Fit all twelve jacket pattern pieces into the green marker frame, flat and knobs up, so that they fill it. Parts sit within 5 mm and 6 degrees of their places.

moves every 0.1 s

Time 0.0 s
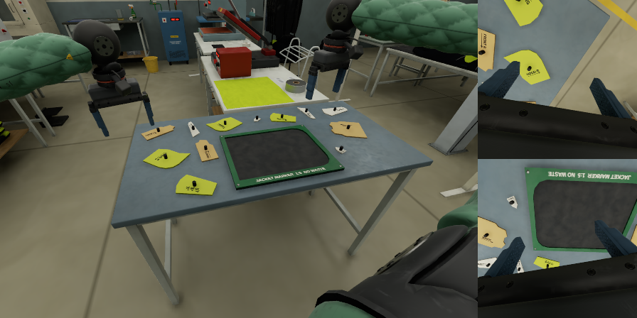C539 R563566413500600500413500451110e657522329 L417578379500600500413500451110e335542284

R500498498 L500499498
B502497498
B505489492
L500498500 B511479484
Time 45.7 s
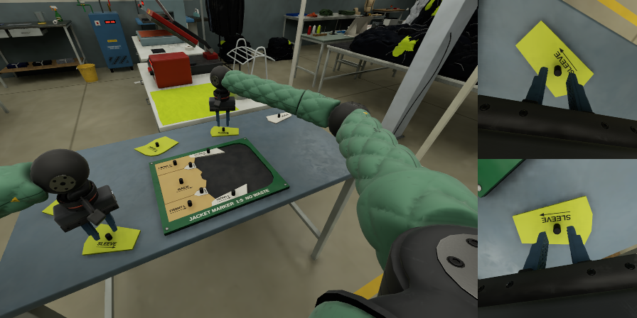C539 R477624463500600500400500490030e580576389 L408624325500600500421500439030e313568242

R500504499
R500509499
R500513499
R499511499
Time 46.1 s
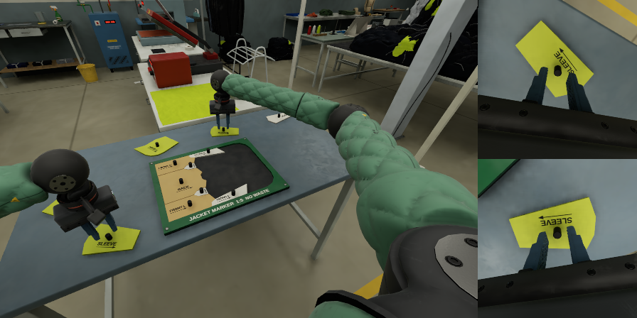C539 R477628463500600500400500490030e580578388 L408624325500600500421500439030e313568242

R499508499
R500504499
R500501498
hold
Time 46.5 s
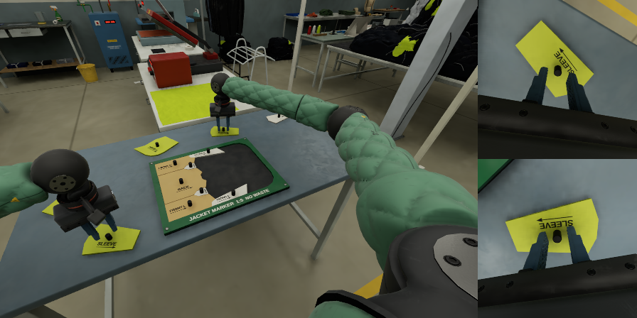C539 R477631463500600500400500490030e580579388 L408624325500600500421500439030e313568242

hold
R500498499500500500470
hold
hold
hold
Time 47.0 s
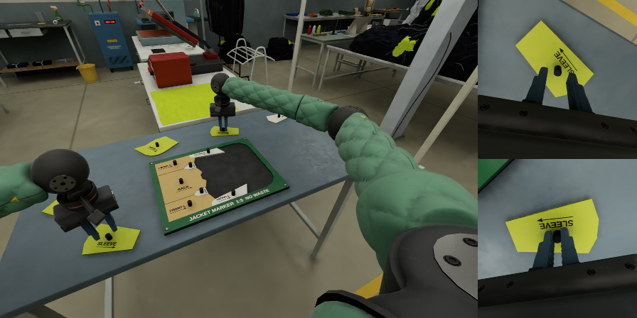C539 R477631463500600500400500490012e580579388 L408624325500600500421500439030e313568242

R500496499
R500489499
R499480498
R498474492501499500500e495491503
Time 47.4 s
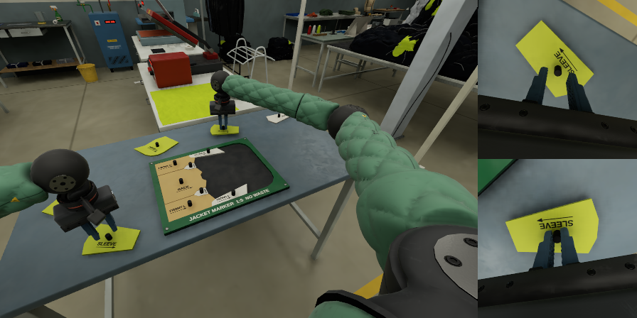C539 R477628463500600500400500490012e580578388 L408624325500600500421500439030e313568242

R498474485500497500500e498491502
R497476475500494500500e501494501
R496482465500492500500e505498499
R493489452500490500500e509502497
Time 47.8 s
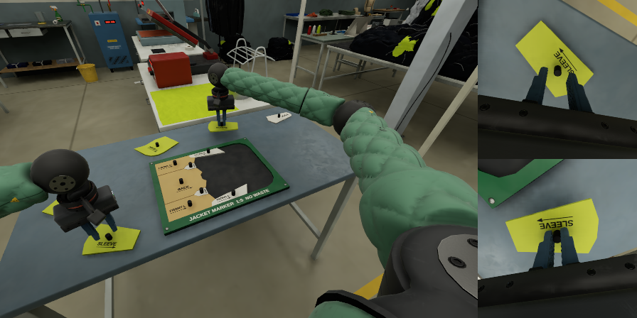C539 R476619454500600501402500483012e584574388 L408624325500600500421500439030e313568242

R492495444500488500500e508505497
R491498439499486499500e507505497
R491498439499486499500
R491498439499486500500
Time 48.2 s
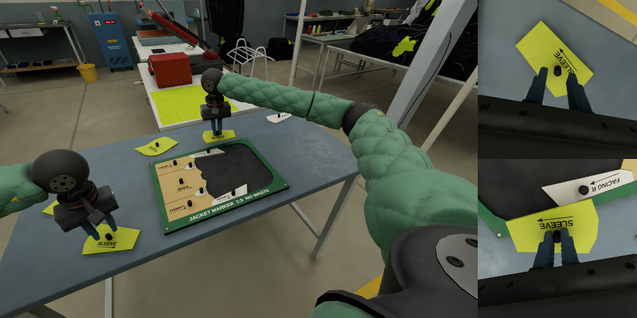C539 R472618431500600500406500465012e590575386 L408624325500600500421500439030e313568242

R491500439500487500500
R493501448500488500500
R493504457499490500500
R495508472499494500500
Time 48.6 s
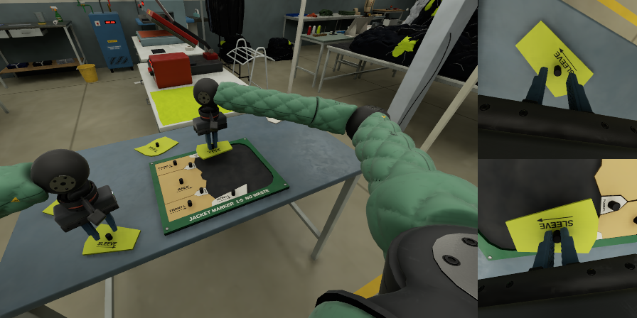C539 R470619410500600501413500450012e593577385 L408624325500600500421500439030e313568243

R497511482499496500500e495504501
R499515491500498500500
R500515496
R500510499
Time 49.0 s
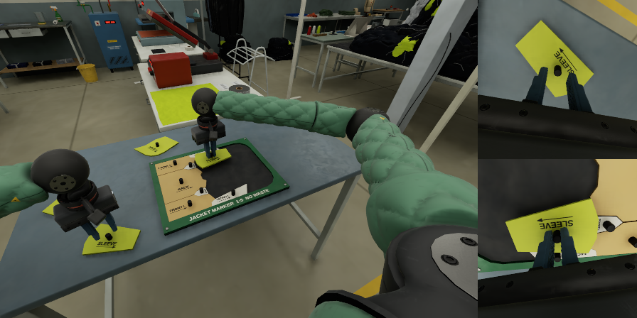C539 R469625406500600500415500447012e593579384 L408624325500600500421500439030e313568243

hold
hold
hold
R500500498 L500503499
R500503499 L500507499
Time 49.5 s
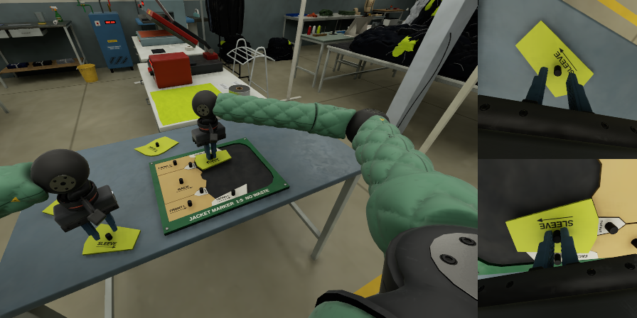C539 R469626406500600500415500447012e593579384 L408624325500600500421500439030e313568243

R500505499 L500510499e501503502
R500505499 L499511499e501504501
R498503498 L499509499
R496501499 L500507499
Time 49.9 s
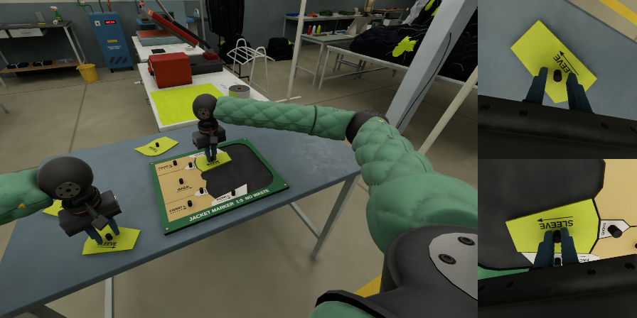C539 R469629406500600500415500447012e593581384 L408629325500600500421500439030e313569242

L500504499
R498499499500500500518 L500502499500500500470
hold
hold
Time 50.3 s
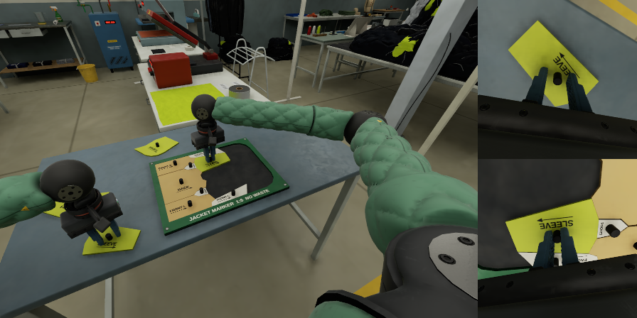C539 R468629406500600500415500447020e592581384 L408631325500600500421500439022e314570242

hold
hold
hold
R500497499 L500497499
R500488499 L500490499
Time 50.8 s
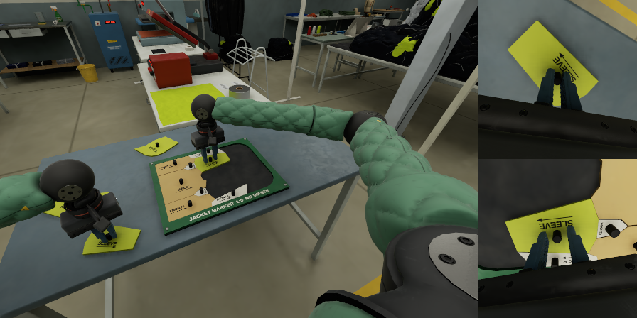C539 R468629406500600500415500447030e592581384 L408630325500600500421500439011e314570242

R500478499 L501482500
R504473503 L505476503501499500500
R509476509500501500500 L512475506500498500500
R517480518500502500500 L523477513500496500500
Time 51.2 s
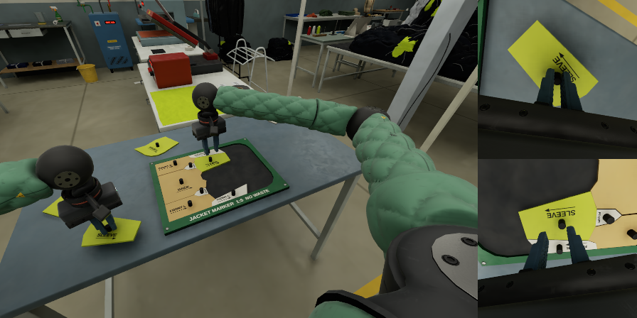C539 R470620409500600500415500448030e593578385 L411621327500600500422500438011e314567245

R524485526500503500500 L533482521500494500500
R532491536500503500500 L544490529500492500500e524499555
R537496542500503500500e517494494 L551496533500491500500
R540498546500504500500e518494493 L555498535500491500500
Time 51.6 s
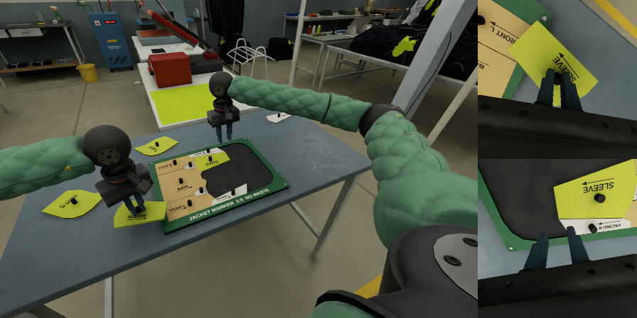C539 R483617424500600499413500451030e601574382 L429618339500600499430499429011e323565266

R540498545501504500500e515493494 L555497535501491500500
R541498544501504500500 L555499535501490499500
R539498543501504500500 L553499534501490499500
R539497544500504500500 L553498534501491500500
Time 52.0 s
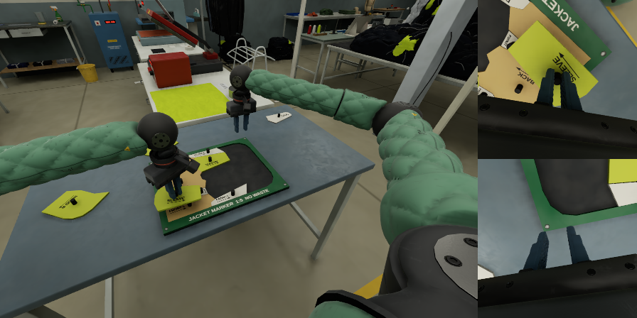C539 R499617442500600500410499457030e608572378 L452618354500600499440500420011e340566289

R539498545500504500500 L555498535501491500500
R540498545501504500500 L555498535501490500500
R541498545501504499500e497497502 L554499534501490499500
R540497545501504499500e493498504 L546500530501492500500
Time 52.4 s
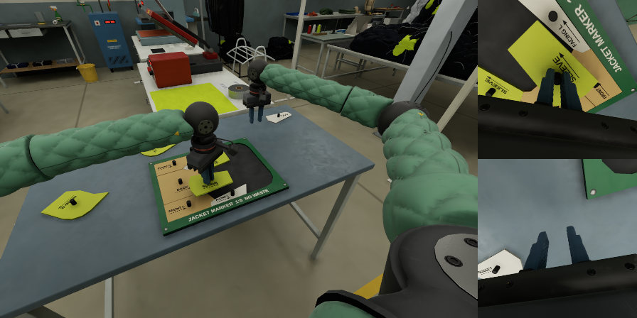C539 R516617461500600499408499462030e610571376 L474618368500600500451500413011e360567307

R538497544501504500500e491499505 L536503523501494500500
R539498544501504500500e489499506 L524507515501496500500
R540497545501504500500 L514511509500497499500
R539497544501504499500 L505514503
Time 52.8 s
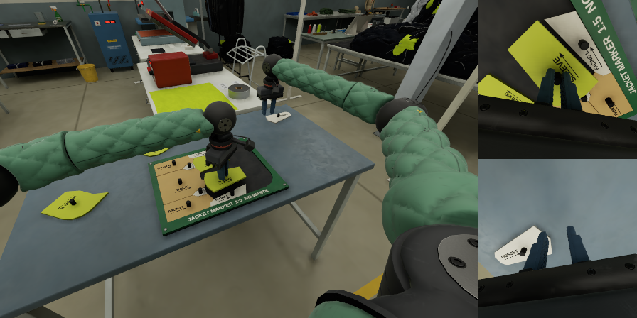C539 R532617480499600499406499467030e608569377 L483622374500600499456500410011e371569314

R539498544501504499500 L502516500
R532502537501503499500 L500510499
R527506530501502500500
R518513520501502500500
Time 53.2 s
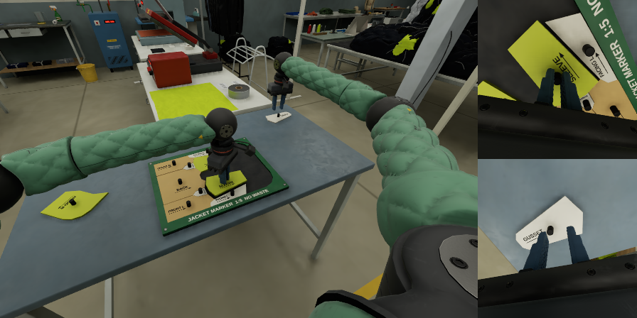C539 R545619495499600500404499471030e603569380 L483626374500600499456500410011e372572314

R511516512 L499498498
R503512504
R501503500
hold
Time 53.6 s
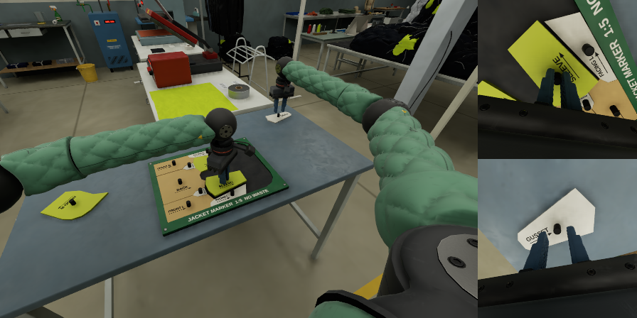C539 R547624497500600500404500472030e601571381 L483626374500600500456500410011e371572314

hold
hold
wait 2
L499498498
hold
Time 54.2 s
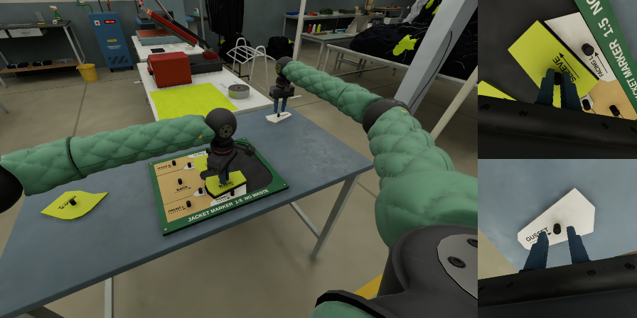C539 R547624497500600500404500472030e601571381 L483626374500600500456500410011e371572314

hold
hold
R500502499e487501506 L500500498
R500506499 L500502498
R500508499 L500504498
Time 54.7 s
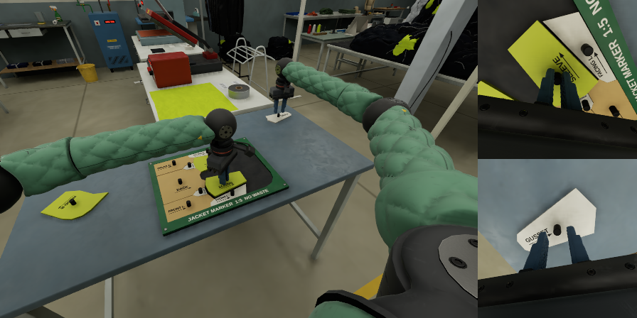C539 R547625497500600500404500472030e601570381 L483627374500600500456500410011e371572314

R499508498 L499504498
R499508498 L498503497
R499506498 L498501496
R500503499 L498500495
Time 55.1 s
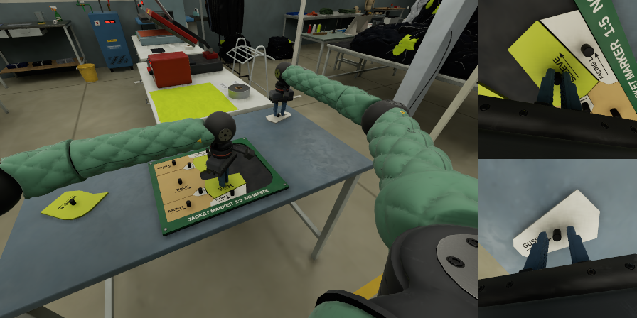C539 R547629497500600500404500472030e601572381 L482628373500600500456500410011e371573314

R500500499500500500470 L499499496500500500518
L499499497
R499498498
hold
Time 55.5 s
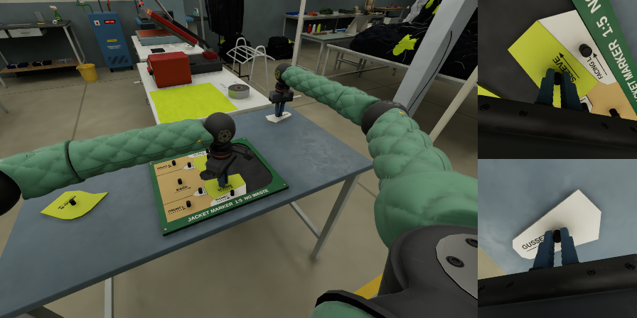C539 R547630497500600500404500472011e600572381 L482629373500600500456500410011e370573313

hold
hold
R500496499 L500497499
R500489499 L500488499
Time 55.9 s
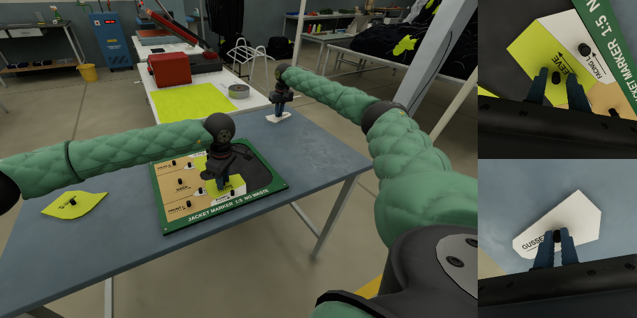C539 R547630497500600500404500472011e600572381 L482629373500600499456500410029e370573313

R499480498 L499478499
R497474493500496500500 L493473497
R493474487500491499500 L485475496
R488477479500484500500 L473482494
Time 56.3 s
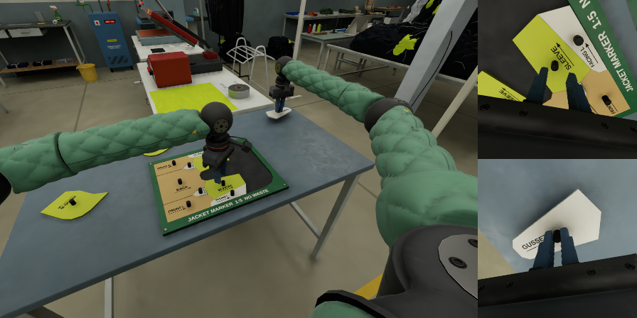C539 R546622495500600500406500466011e602569380 L479620372500600500456500410029e368568312

R481481471500477500500 L461486493
R476489462500470500500e511500494 L449492491
R471494454500464500500e512500494 L439496489
R470497451500461500500e511502494 L436499488
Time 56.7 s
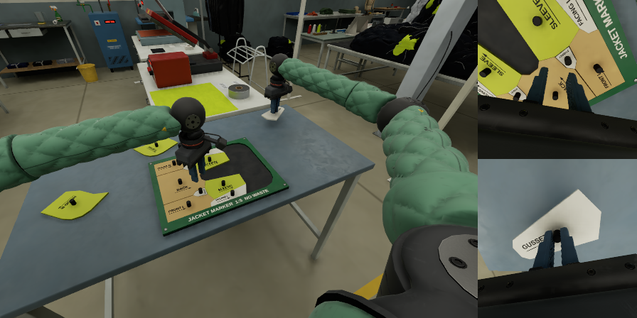C539 R537618481500600501427501432011e610568376 L460617369500600500456500410029e353566302

R470498451499460500500e508503495 L435499488
R470499450499459500500 L434499488
R470499452499461500500 L436499489
R469500450499460500500 L434499489
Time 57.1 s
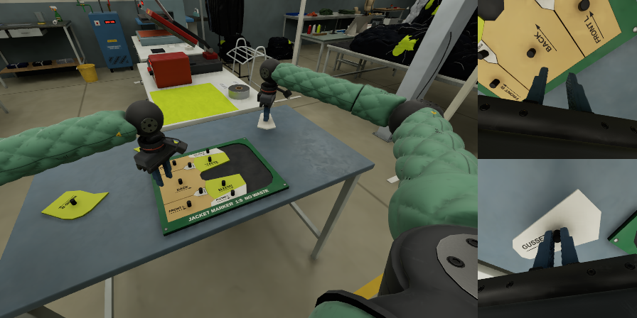C539 R525618462500600501474501403011e617568374 L434617365501600500456500410029e336566285

R469499450499460500500 L434499488
R469498451500460500500 L435499488
R469498452500460500500e495501503 L436498488
R469499451499460500500e495501503 L434498489
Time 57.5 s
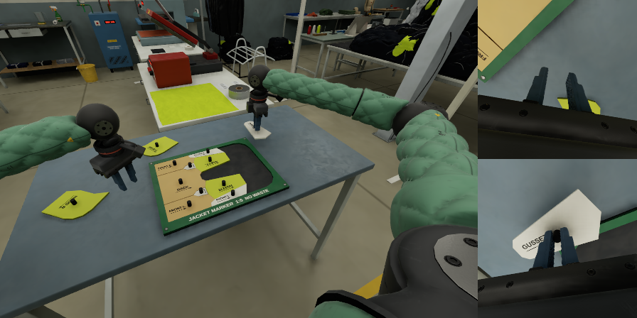C539 R513618443501600501530501405011e619569372 L407617361501600500456500410029e323565266

R469498450499460500500e492501505 L435499489
R469498451499461500500 L436499489
R469498451500460500500 L436500488
R470499452500461500500 L445502489
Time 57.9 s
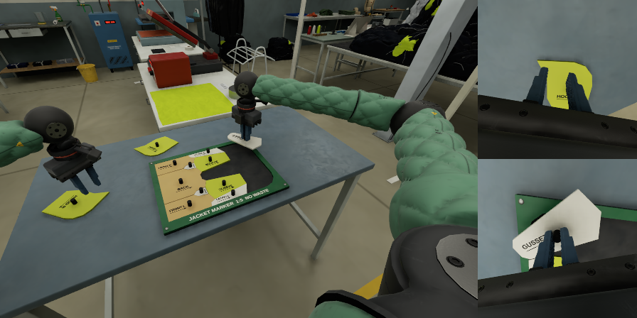C539 R502617425501600500572500430011e617569374 L384617357501600500456500410029e315564249

R470499451499460500500 L455508491
R470499451499460500500 L470514494
R470499452499461500500 L482518496e499506495
R475501459500467500500 L492513498
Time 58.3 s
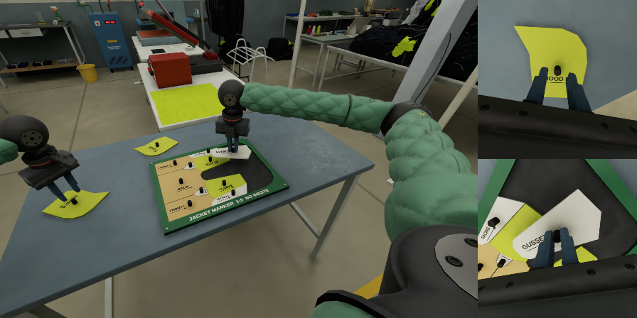C539 R489618404500600500599500487011e612571377 L367623355500600499456500410029e312566240

R480503466500474500500
R486508476500482500500
R491511485500489500500e489505505
R496515493500495501500
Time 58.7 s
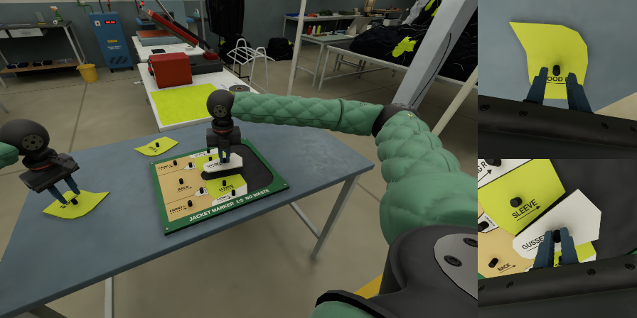C539 R482621393501600500599499515011e608573379 L367624354500600500456500410029e312566240

R499515497500498501500
R500510499
hold
L500499499501500500500
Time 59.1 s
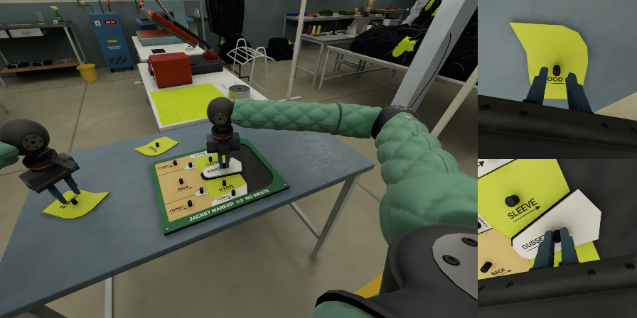C539 R482626393500600500599500517011e608574379 L367624354500600499456500410029e312566240

R500498499
hold
hold
hold
R500500499500500499500
